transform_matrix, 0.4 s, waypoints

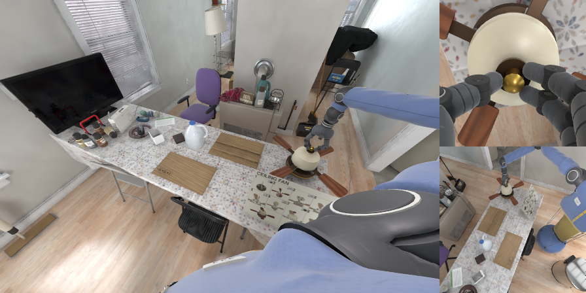R 513 -861 989, 0 1 -100, 89 46 0, 20, tips 0 -23 175, 15 21 177, -15 19 177. Base. Head -23 46. Camera 128 -43 1698, 64 -27 -72, -39 -92 -1
matrix: -0.461 0.887 -0.005 0.513 0.887 0.461 0.011 -0.861 0.012 0.001 -1.000 0.989; gripper: 0.020; thumb: 0.000 -0.023 0.175; index: 0.015 0.021 0.177; middle: -0.015 0.019 0.177
base: 0.000 0.000 0.000
head: -0.399 0.799

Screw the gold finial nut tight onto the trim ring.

matrix: -0.946 0.324 -0.004 0.515 0.324 0.946 0.005 -0.861 0.006 0.003 -1.000 0.989; gripper: 0.019; thumb: 0.000 -0.021 0.175; middle: -0.015 0.018 0.177
head: -0.397 0.799
